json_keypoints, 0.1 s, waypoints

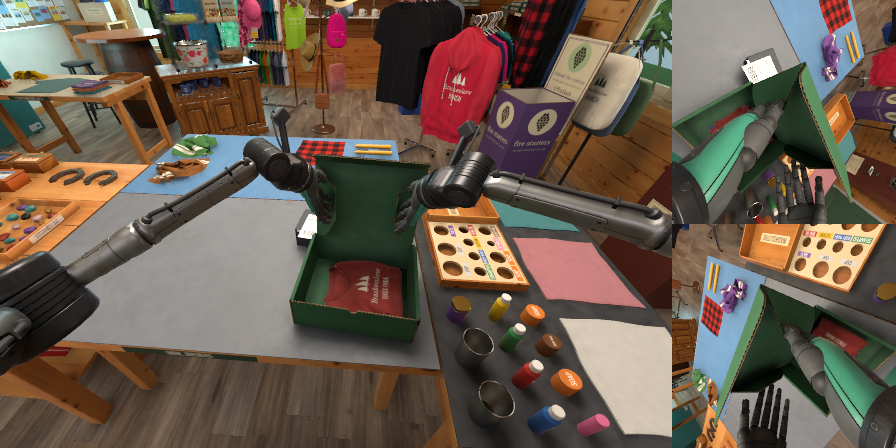R 595 -35 329, 47 84 -25, 38 -46 -81, 28, tips 56 104 74, 27 142 99, 4 152 105, -18 145 98, -40 123 85. L 602 22 332, 33 -91 -25, -44 -39 81, 30, tips 56 -104 74, 26 -143 97, 4 -153 102, -18 -145 97, -40 -123 85. Base. Head 6 40. Camera 89 8 670, 75 7 -65, 10 -100 0
{"right": {"points": [537.9, -136.3, 359.6, 585.6, -24.1, 348.5, 603.8, -46.1, 309.5], "thumb": [55.7, 103.6, 74.2], "index": [26.9, 142.3, 98.7], "middle": [4.4, 151.5, 104.7], "ring": [-17.8, 144.6, 97.7], "little": [-40.3, 123.0, 85.4]}, "left": {"points": [562.4, 131.3, 362.0, 591.3, 12.8, 351.5, 613.2, 32.0, 311.5], "thumb": [56.0, -103.6, 74.1], "index": [26.4, -143.0, 96.9], "middle": [4.3, -153.2, 101.6], "ring": [-17.6, -145.0, 97.2], "little": [-40.1, -122.8, 84.7]}, "base": [0.0, 0.0, 0.000], "head": [0.097, 0.701]}

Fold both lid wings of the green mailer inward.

{"right": {"points": [538.8, -136.9, 359.4, 585.7, -24.3, 348.6, 603.8, -46.0, 309.4], "thumb": [55.7, 103.6, 74.3], "index": [26.9, 142.3, 97.7], "middle": [4.4, 155.1, 100.1], "ring": [-17.6, 144.2, 98.6], "little": [-40.3, 123.1, 85.5]}, "left": {"points": [564.1, 130.0, 361.7, 591.4, 11.0, 351.6, 613.4, 29.8, 311.3], "thumb": [56.6, -104.0, 74.3], "index": [26.4, -141.0, 100.0], "middle": [4.3, -153.2, 101.5], "ring": [-17.6, -145.1, 97.0], "little": [-40.2, -122.9, 84.7]}, "base": [0.0, -0.1, 0.000]}
